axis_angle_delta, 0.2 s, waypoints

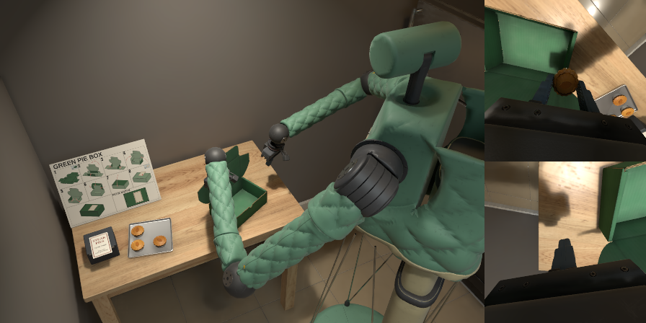R 644 -253 130, 26 -4 -96, 16 99 0, 0. L 707 69 166, 1 0 -100, 16 99 0, 45. Base. Camera -87 1062 1466, 42 -62 -66, -85 -53 -3

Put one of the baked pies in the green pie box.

right position: -0.1 0.1 0.0; rotation: -0.54 0.83 0.15 0.3; gripper: 0.0
left position: -0.8 -6.2 -1.6; rotation: -0.32 0.94 0.10 0.4; gripper: 4.3
base: 0.0 0.0 0.0
